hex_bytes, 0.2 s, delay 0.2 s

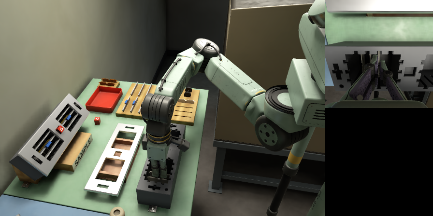R -18 678 568, 0 100 0, 21 0 98, 2. Base. Camera 706, -1 61 80, 100 2 0

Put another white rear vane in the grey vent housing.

8047F978D800800800DAB800800800
